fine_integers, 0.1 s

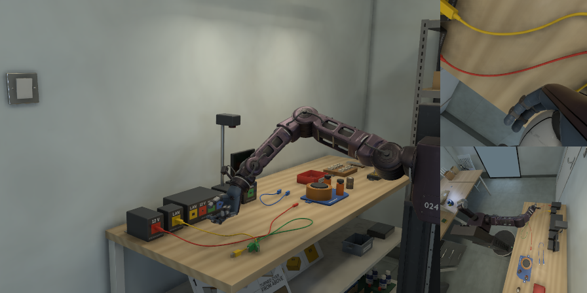R 388 -595 126, 98 -21 -7, -6 5 -100, 22, tips 13 22 104, 20 56 105, 6 57 105, -8 33 55, -18 33 50. Base. Camera 1407 112 574, -82 -54 -20, -55 83 1
38766,-59460,12629,-11098,14345,-12974,2189,1262,2183,10391,2004,5610,10497,575,5654,10477,-825,3342,5494,-1813,3306,4954,0,0,0

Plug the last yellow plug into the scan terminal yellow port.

38679,-59502,12650,-11095,14351,-12970,2182,1278,2192,10392,2000,5605,10498,568,5715,10523,-828,3351,5429,-1756,3332,4889,-1112,93,499
